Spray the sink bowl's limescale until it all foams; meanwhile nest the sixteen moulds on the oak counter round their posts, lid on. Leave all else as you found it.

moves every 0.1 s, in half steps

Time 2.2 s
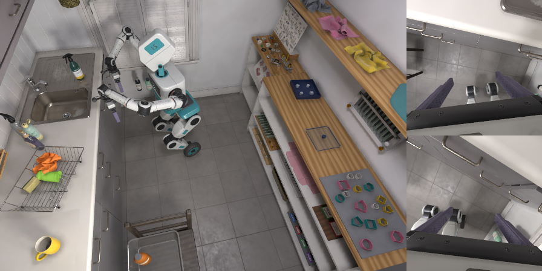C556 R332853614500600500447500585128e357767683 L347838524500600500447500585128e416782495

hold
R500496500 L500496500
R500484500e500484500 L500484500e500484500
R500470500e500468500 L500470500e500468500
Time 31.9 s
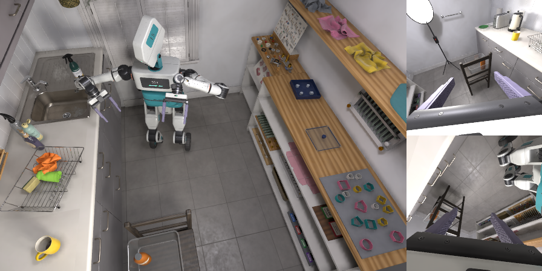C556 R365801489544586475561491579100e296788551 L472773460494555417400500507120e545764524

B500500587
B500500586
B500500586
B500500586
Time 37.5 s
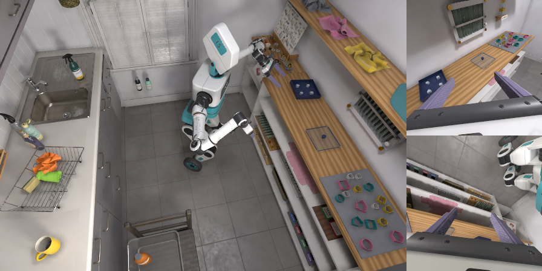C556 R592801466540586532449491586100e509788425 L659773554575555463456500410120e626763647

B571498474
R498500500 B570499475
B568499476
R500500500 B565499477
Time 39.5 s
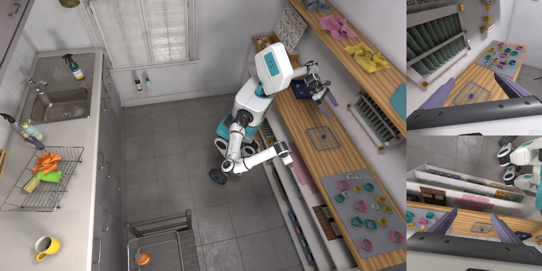C556 R643801415545586523468491594100e552788392 L726773488566555448438500421120e712764586

R502508490488494500528 L512534498510500512460
R502516480476486498500 L526572496522502524460
R504522470466476497500 L536602493529502534460
R503526462462472499500 L540618495533502541460
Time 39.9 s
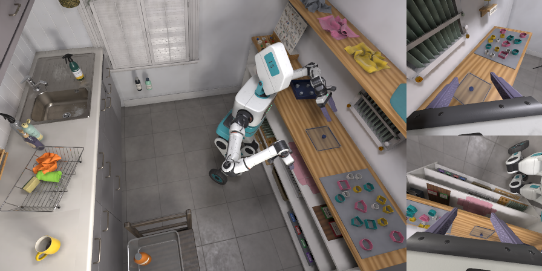C556 R643803412545588516461503592100e553788392 L730783488558568454438500422097e714767583

R499524460460468499500 L542626497535502545474
R497520460460466501500 L540628501535502545500e511526454
R493516460462464501500 L538626503535500545500e509524444
R491516462462464503500 L536622505535498543500e507528432
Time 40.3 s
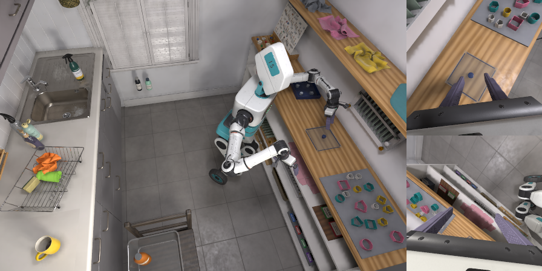C556 R643808403543590499437531571128e552788392 L740814487526594479437500423060e716773573

R487512462464462503500 L532610504531498536500e503530430
R485508462464462505500 L526592504524498528500e501526434
R483504464466462507500 L518564504518496520500
R481500466466462507500 L512538504510498512500
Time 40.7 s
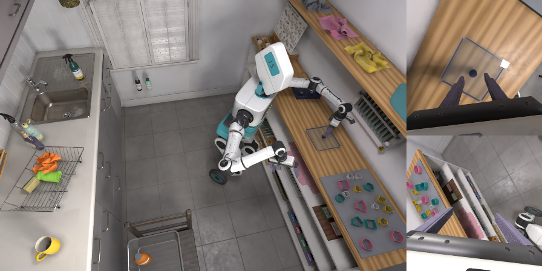C556 R639810394541590486419543540128e547786394 L745834488502600498438500421060e717779558

R476498468466460509500 L508518502504498504500
R474494470468460510500
R472490474468460512500 L500500500500500498500
R468486476468460516500
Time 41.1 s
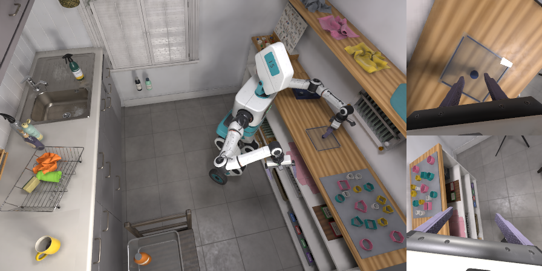C556 R634809388541588476410543503128e540784396 L746836488500600500438500421060e716780557

R466482479470462518500
R466480483472464518500
R466478487476468518500
R470480494480472518500
